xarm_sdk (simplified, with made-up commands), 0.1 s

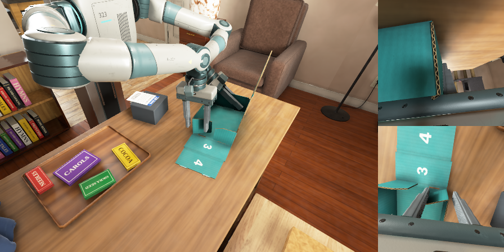R 603 -137 43, 7 1 -100, -99 -9 -7, 62. L 699 94 30, 82 6 -56, -7 100 0, 8. Base. Camera 839 -641 522, -36 67 -66, 87 49 2
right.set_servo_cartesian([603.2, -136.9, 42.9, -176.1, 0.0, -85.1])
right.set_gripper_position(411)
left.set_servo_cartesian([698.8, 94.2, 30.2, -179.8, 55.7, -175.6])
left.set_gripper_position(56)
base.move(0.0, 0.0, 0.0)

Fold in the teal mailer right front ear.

right.set_servo_cartesian([621.0, -200.5, 42.1, -176.2, 0.3, -92.9])
right.set_gripper_position(255)
left.set_servo_cartesian([700.4, 93.7, 22.8, -180.1, 59.0, -174.6])
left.set_gripper_position(0)
